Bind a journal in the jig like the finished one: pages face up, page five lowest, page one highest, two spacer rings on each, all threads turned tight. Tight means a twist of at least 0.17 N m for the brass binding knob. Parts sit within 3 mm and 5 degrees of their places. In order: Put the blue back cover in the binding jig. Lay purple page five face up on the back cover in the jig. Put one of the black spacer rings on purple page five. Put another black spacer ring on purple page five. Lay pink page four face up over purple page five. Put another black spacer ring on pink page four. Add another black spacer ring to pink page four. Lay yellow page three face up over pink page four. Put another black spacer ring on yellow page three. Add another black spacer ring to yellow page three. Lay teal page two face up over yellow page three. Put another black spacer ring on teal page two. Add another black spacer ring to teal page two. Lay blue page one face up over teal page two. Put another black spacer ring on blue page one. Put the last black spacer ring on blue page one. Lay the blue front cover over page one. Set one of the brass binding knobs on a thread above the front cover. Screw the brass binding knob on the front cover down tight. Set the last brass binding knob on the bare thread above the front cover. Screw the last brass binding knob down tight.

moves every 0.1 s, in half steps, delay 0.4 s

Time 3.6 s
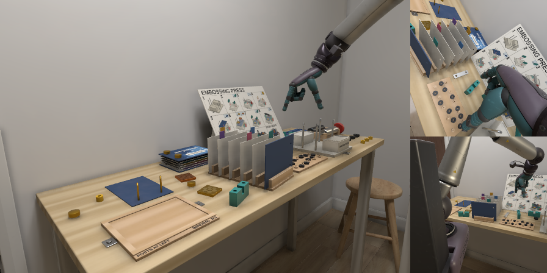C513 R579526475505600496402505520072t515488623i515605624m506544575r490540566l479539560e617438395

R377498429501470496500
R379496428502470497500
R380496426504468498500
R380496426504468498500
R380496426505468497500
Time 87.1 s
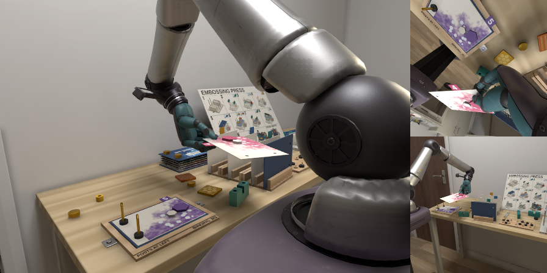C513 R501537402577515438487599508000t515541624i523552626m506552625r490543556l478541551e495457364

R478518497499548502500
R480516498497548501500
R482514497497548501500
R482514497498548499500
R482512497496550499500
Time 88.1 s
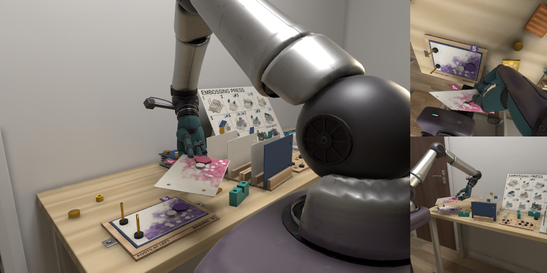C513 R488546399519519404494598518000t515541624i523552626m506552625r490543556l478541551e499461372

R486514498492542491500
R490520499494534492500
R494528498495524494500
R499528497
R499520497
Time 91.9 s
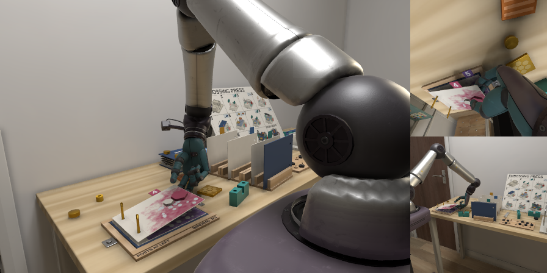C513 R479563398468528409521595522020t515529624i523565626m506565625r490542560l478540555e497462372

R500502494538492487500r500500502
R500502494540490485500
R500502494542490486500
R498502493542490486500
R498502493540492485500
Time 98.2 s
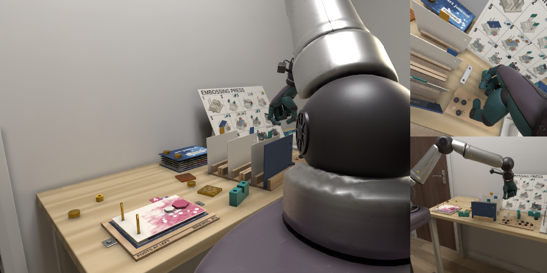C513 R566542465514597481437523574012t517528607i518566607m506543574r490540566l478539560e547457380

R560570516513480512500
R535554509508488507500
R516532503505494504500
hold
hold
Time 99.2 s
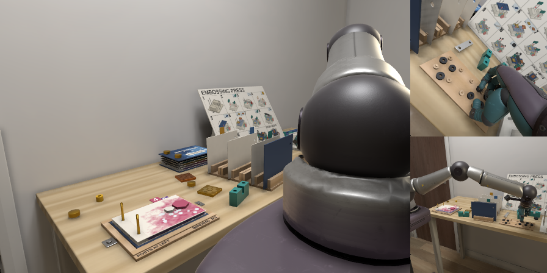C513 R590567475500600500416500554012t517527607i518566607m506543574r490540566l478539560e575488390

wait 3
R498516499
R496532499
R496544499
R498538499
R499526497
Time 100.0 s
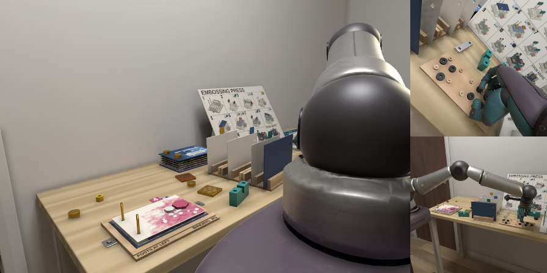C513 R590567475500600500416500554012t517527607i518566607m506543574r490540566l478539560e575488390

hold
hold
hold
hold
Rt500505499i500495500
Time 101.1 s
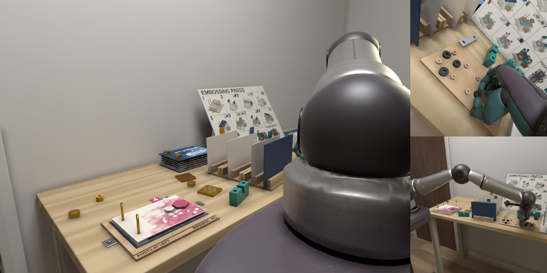C513 R589575475500600500416500554006t517532606i518562608m506543574r490540566l478539560e576492391

Rm500500497r500500497l501500497
R501494498t501502499i501497499
R501484498m500500497r500500497l500500498e491494501
R495472496m500500497l500501498
R485458495r500501498
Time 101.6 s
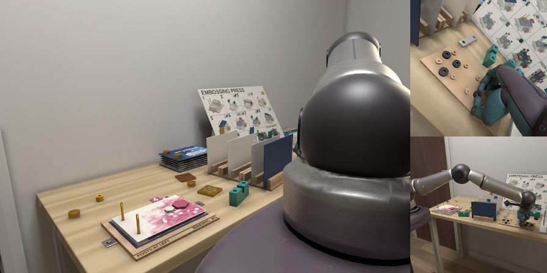C513 R589575475500600500416500554004t517532606i519560608m506543573r490540565l479539559e576492391

R466442487501496503500
R447424482503494503500
R427408473503492505500
R414398467503490505500
R407398463502488507500
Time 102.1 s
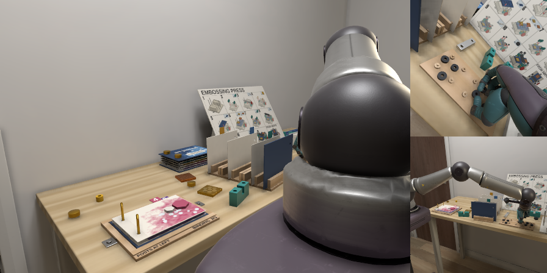C513 R587569475499600500416499554004t518533606i519559608m506543569r490541561l479540555e573487391

R406400458502488507500
R402406453502488507500
R400412446501488504500
R396422436501486504500
R395436428499484504500
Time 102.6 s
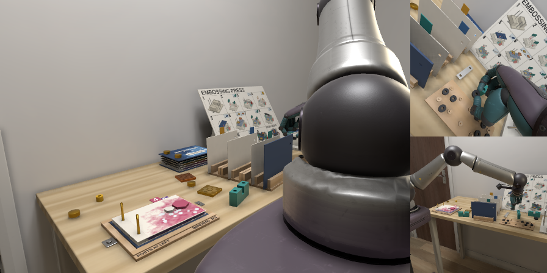C513 R572551470496600502413496548004t518533606i519559608m506543569r490541561l479540555e567470385

R393452419499484504500
R394470411497482501500e450440438
R395486405496482499500
R394500402494482498500
R394508402494482498500
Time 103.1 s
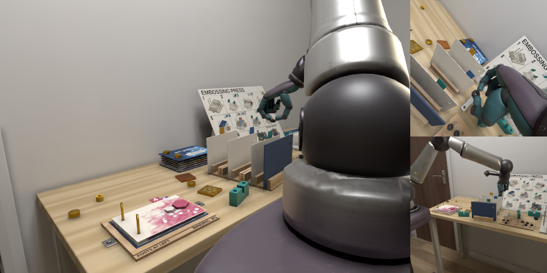C513 R550534458493600502408492539004t518533606i519559608m506543569r490541561l479540555e557452373

R394514404495480496500
R391516406497478497500
R390518409499478496500
R389520411499476497500
R389522411501476498500
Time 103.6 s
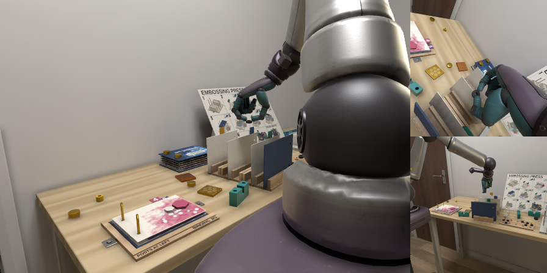C513 R528533438493600499404494528004t518533606i519559608m506543569r490541561l479540555e547441360

R392526410501474498500
R392528408501474498500
R395528407503472499500
R395528407503472499500
R397530407503472499500
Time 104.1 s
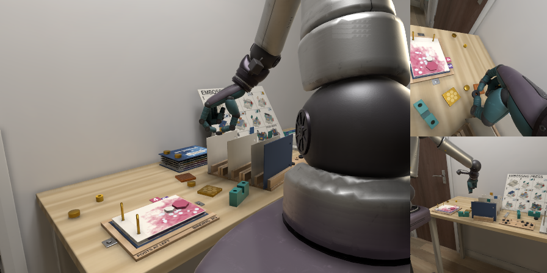C513 R504537419496600497401497511004t518533606i519559608m506543569r490541561l479540555e541436351

R397532405503472499500
R397532405503472499500
R397534405502472501500
R399534406502472501500
R403536407502472501500
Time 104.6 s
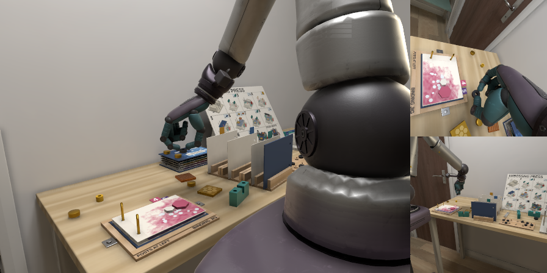C513 R482544400499600498400498491004t518533606i519559608m506543569r490541561l479540555e536434347

R416536420503476499500
R437536439500482500500
R460528460500490500500
R481516480
hold
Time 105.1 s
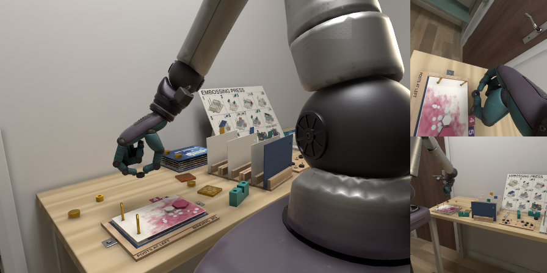C513 R459552379500600500405500469004t518533606i519559608m506543569r490541561l479540555e527436351

hold
hold
hold
hold
R504500501
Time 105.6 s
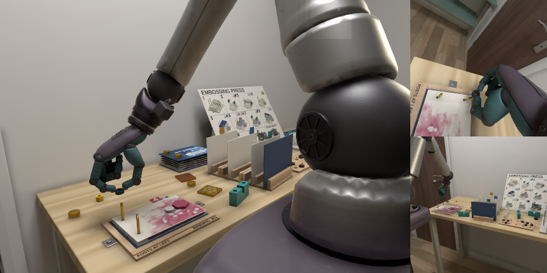C513 R453556374500600500406500465004t518533606i519559608m506543569r490541561l479540555e524438353

hold
R504500501
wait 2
R501508503496500501500
R501516504489500501500
R500526506487500500500
R501532504489500501500
R501532503494500500500e486520531
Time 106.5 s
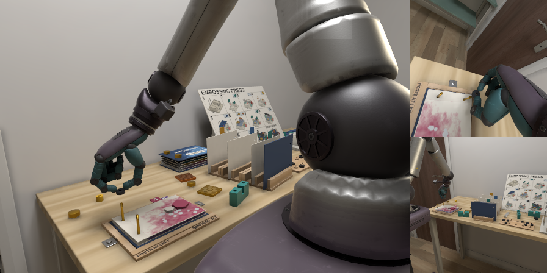C513 R454556374500600500406500465004t518533606i519559608m506543569r490541561l479540555e524438354

R502528501e487518523
R502532501
R503538499
R503542499
R503542499
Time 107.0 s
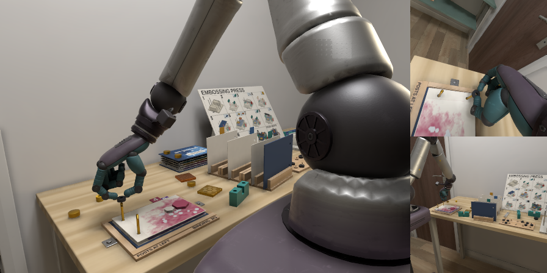C513 R453562375500600493406497465004t518533606i519559608m506543569r490541561l479540555e523442361

R503530499
hold
hold
hold
hold
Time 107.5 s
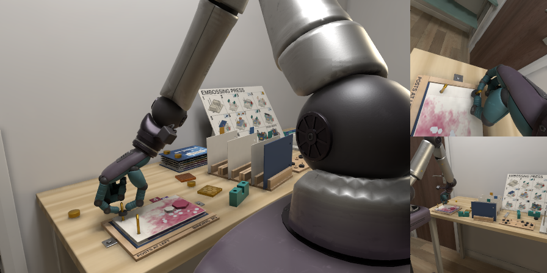C513 R453570375500600492406497465003t518533606i519560608m506543569r490541561l479540555e521446367

Rt500501500i500498499
Rt501500500i500499500
Rt500498500i500502500
Rt500495501i500505500
Rt499495500i499507500m500500501r500500501l500500501
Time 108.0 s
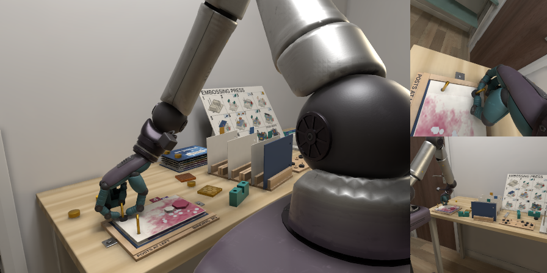C513 R453572375500600492406497465003t518533606i519560608m506543569r490541561l479540555e520448368

Rm500500503r500500502l500500502
Rm500500504r500499503l500499503
Ri500500499r500500502
R500486500i500500499m500500502r500500502
R500464500r500500502l501500501
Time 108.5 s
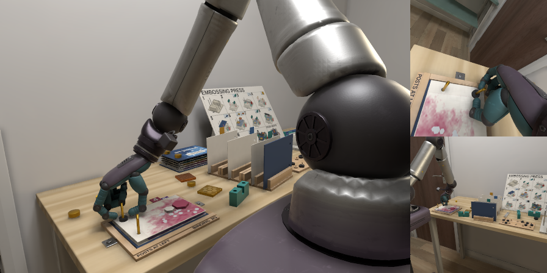C513 R454572375500600492406497465011t518528606i518565608m506543570r490541562l478540556e520448368

R504440501
R510426507500502500500
R531428522500508500500
R560436548498518499500
R585446570498526499500
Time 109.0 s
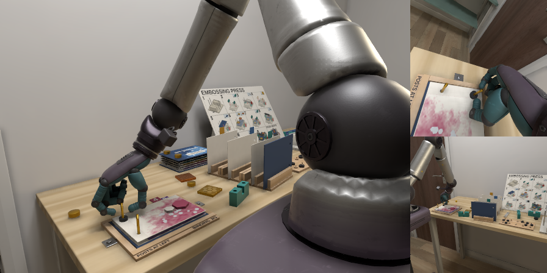C513 R453569375500600492406497465012t517528606i518567608m506543574r490540566l479539559e521447367

R600452583498530499500
R603456586500530500500
R605458587500530500500
R606458585501530498500
R607458586501530498500
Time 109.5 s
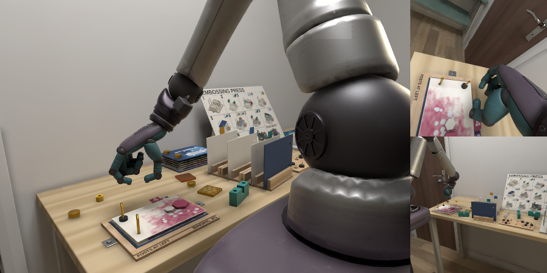C513 R463555384499600492403497475012t517528606i518567608m506543574r490540566l479539559e527439356

R607458586501532496500
R606458585501532496500
R606458585503532497500
R606460583503530497500
R609462582506530495500
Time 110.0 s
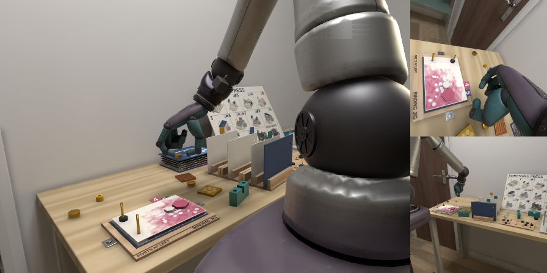C513 R485546402498600492400498497012t517528606i518567608m506543574r490540566l479539559e536436351

R609464582509532492500
R609466582509532492500e508504509
R607470586507530492500
R606476589504530493500
R606482591502530494500
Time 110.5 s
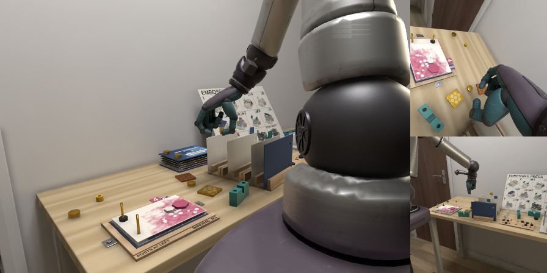C513 R507538420499600495402500520012t517528606i518567608m506543574r490540566l479539559e540435350

R605490593502530494500
R606498591501530496500
R606508591501528496500
R607518588501528498500
R606530585503528499500
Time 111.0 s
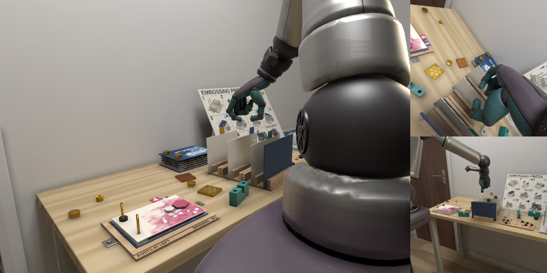C513 R530532439503600498409504541012t517528606i518567608m506543574r490540566l479539559e543437355

R605542581502528501500
R602554576504526501500
R601564573504526501500
R600570569504524501500
R597576566503524503500
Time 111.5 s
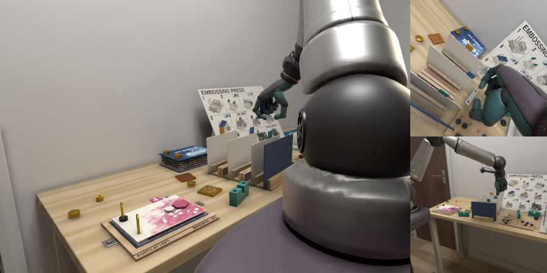C513 R552536459504600497420505559012t517528606i518567608m506543574r490540566l479539559e549446368

R594582561503522503500
R590586555505522504500
R574582544505518504500
R553572531503512503500
R530552518
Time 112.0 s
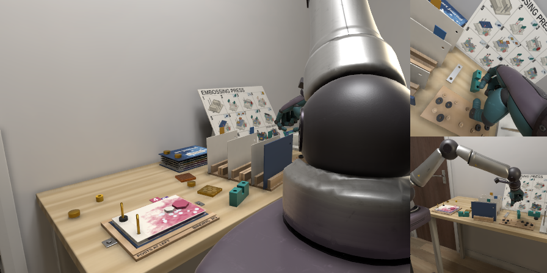C513 R573550474502600498432503573012t517528606i518567608m506543574r490540566l479539559e560462382

hold
hold
R501500498
hold
hold
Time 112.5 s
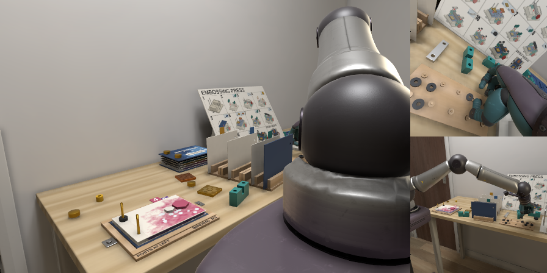C513 R586566483500600499439500579012t517528606i518567608m506543574r490540566l479539559e569480390

hold
hold
R497496495
hold
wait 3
R499516497
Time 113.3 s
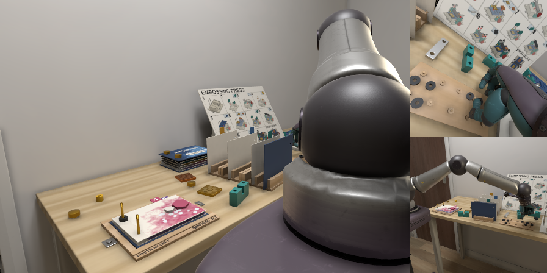C513 R586566483500600500439500579012t517528606i518567608m506543574r490540566l479539559e569481390

R497534497502502501500e495514509
R497544497e497520510
R497540497e499520510
R499526497e503514503
hold
hold
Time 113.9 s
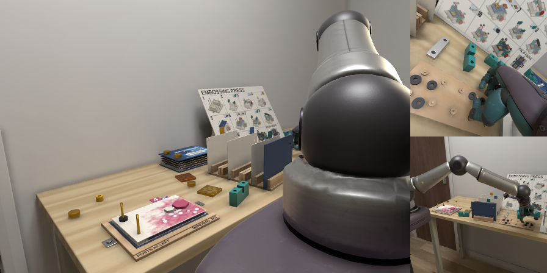C513 R586570482500600500440500580012t517528606i518567608m506543574r490540566l479539559e569482390

hold
Rt500505500i500495500
hold
Ri500495500
Ri500495500
Rt500501500i501495500
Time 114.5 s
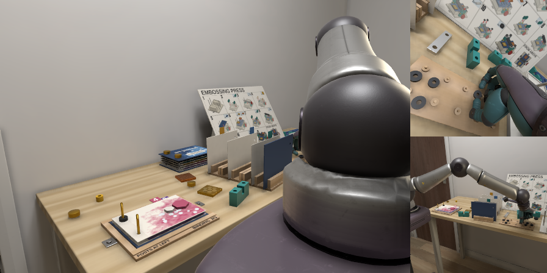C513 R585574482500600500440499580012t517528606i518567608m506543574r490540566l479539559e569484391

Rt500497500i500499500
Rt500500499i500499499m500500499r500500498l500500499
Rm500500497r500500497l500500498
Rt500503499i500497499l500500497
R499488497m500500497r500500497
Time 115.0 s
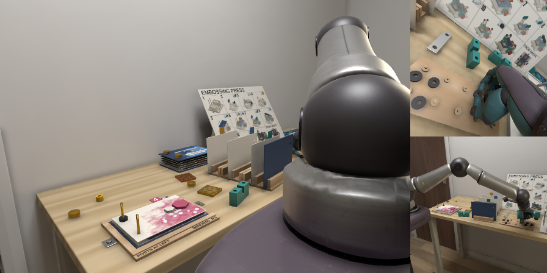C513 R585574482500600500440499580005t517532607i518560608m506543574r490540566l479539559e569484391

R499478496l500501498
R492464491501498498500m500501498r500501498
R481452486501494498500
R460432473503490497500m500500499
R441414461503484497500
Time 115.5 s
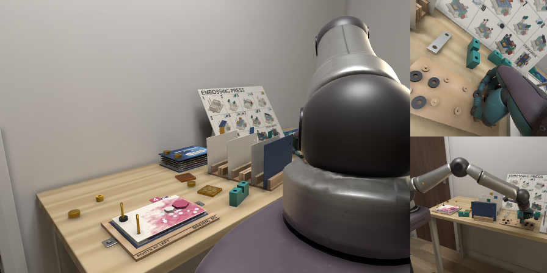C513 R585574482500600500440499580004t517532606i518559608m506543570r490540563l479539556e569484391

R426402450503480497500
R419398444504478495500
R414400440504478495500
R411404435504476495500
R409410430504476495500
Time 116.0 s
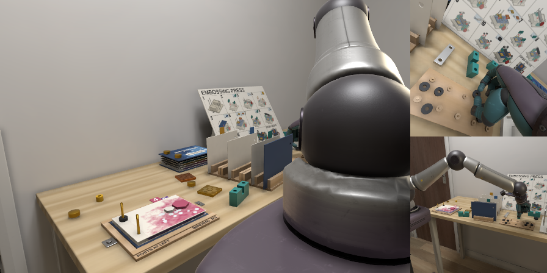C513 R580563479501600502436499577004t517533606i518559608m506544568r490541561l479540555e566473387

R406418425504474495500
R402430417504474495500
R400446410504472495500e453436423
R400466404503472497500
R399484400503470497500
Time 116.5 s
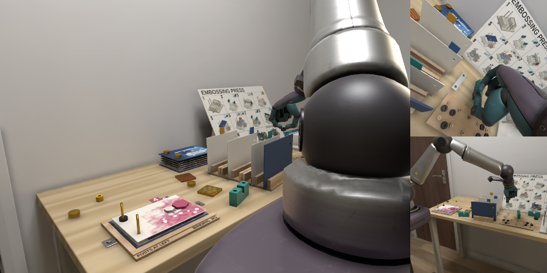C513 R562543467504600505424500565004t517533606i518559608m506544568r490541561l479540555e556453374

R398498397501470498500
R398508397501470498500
R400514398499470497500
R400516398496468499500
R402518396496468499500
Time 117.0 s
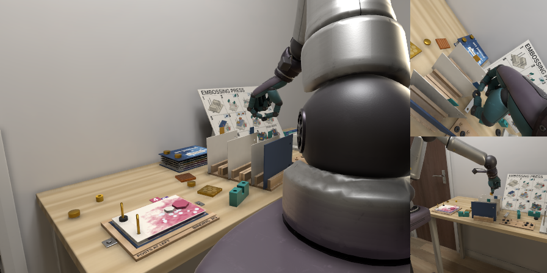C513 R542532449507599510413501549004t517533606i518559608m506544568r490541561l479540555e547439357

R404520397496468501500
R407522396496468501500
R409524394493468502500
R410526392493470502500
R410528392493470502500
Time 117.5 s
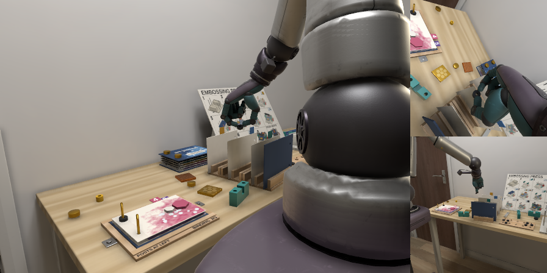C513 R520535427506599510404503528004t517533606i518559608m506544568r490541561l479540555e542433345

R412530391494470500500
R412530391494470500500
R414530392493470502500
R414530392493470502500
R416530392493470502500
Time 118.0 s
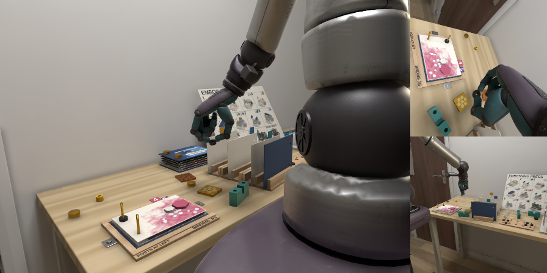C513 R500540405503600508400503506004t517533606i518559608m506544568r490541561l479540555e539431338

R416532392493470502500
R418534393495470503500
R422536400495472503500
R438536418495478503500
R455534442496486501500
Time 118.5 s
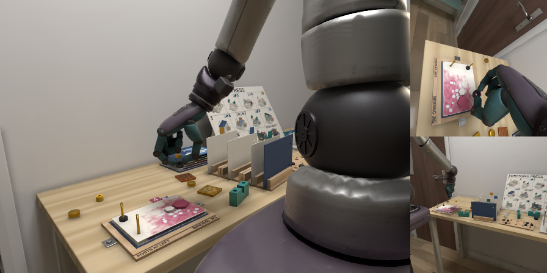C513 R481547383502600504401502484004t517533606i518559608m506544568r490541561l479540555e536431336

R477522468497492501500
hold
R499502496
hold
hold
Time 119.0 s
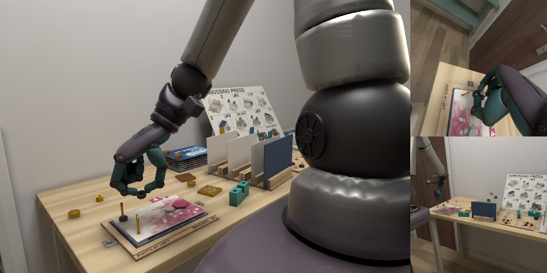C513 R466555363501600500406501466004t517533606i518559608m506544568r490541561l479540555e531433342

hold
hold
R504500501
hold
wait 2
R502504501494500500500
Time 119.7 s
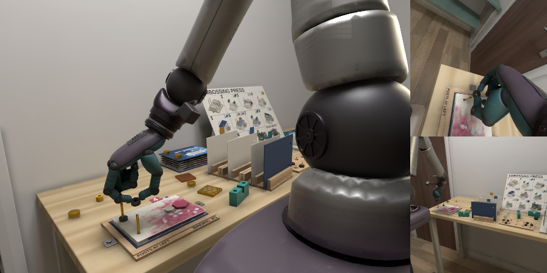C513 R465556362500600500407500464004t517533606i518559608m506544568r490541561l479540555e530433344

R501508503488500498500
R501510504484500497500
R501510504482500497500
R501510503482500497500
R501512503480500498500
R501516503482500498500
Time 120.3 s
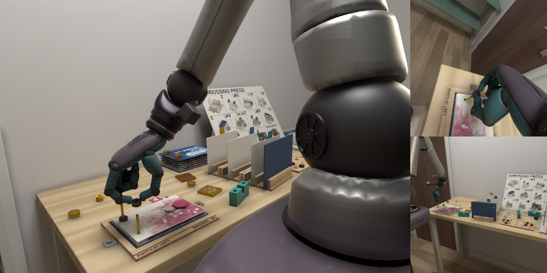C513 R465557362500600497407499464004t517533606i518559608m506544568r490541561l479540555e530434346

R499520502484500499500
R499524502488500498500
R500526500
R502532501
R503540499t500501500i501496498
